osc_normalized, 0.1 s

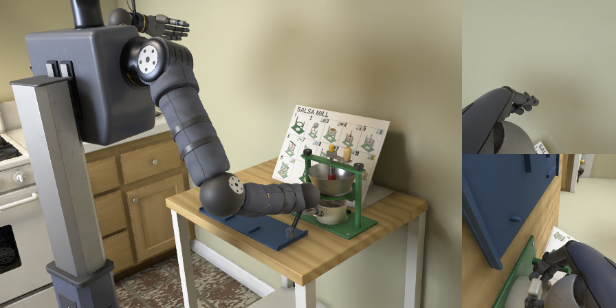R 445 -398 54, 76 -21 -62, 26 96 0, 19, tips 15 28 124, 24 62 125, 6 62 125, -10 41 58, -21 40 52. L 516 116 610, 59 -79 -19, -77 -62 16, 96, tips 15 12 123, 21 -106 124, 4 -106 125, -13 -107 122, -28 -104 102. Base. Camera -670 -989 693, 74 59 -33, 60 -80 -8

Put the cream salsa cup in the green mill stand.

[0.020, -0.005, 0.000, 0.000, 0.000, 0.000, 0.92, 0.000, 0.000, 0.000, 0.000, 0.000, 0.000, 0.000, 0.000, 0.000, 0.000, 0.000, 0.000, 0.000, 0.000, 0.000, 0.000, 0.000, 0.000, 0.000, 0.000, 0.000, -1.00, 0.000, 0.000, 0.000, 0.000, 0.000, 0.000, 0.000, 0.000, 0.000, 0.000, 0.000, 0.000, 0.000, 0.000, 0.000, 0.000, 0.000, 0.000]
